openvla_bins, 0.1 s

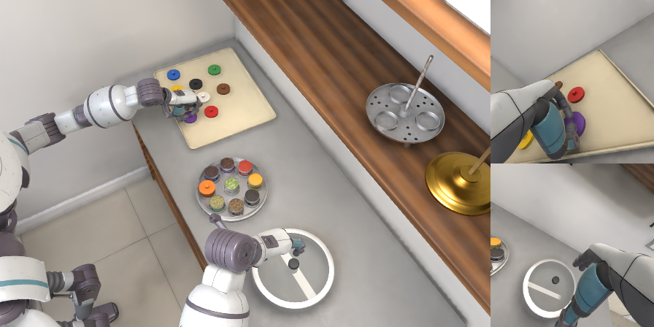R 66 249 1126, 0 54 84, 92 -34 21, 119, tips 21 -14 152, 30 130 154, 6 130 155. L -224 -195 1719, 6 50 86, -76 58 -29, 1, tips 24 -41 133, 27 -70 135, 9 -54 86. Base. Camera 1353, 0 -54 -84

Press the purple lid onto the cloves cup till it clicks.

128 128 128 128 128 128 255 128 128 128 128 128 128 128 128 128 130 126 119 128 128 128 0 128 128 128 128 128 128 128 128 128 128 128 128
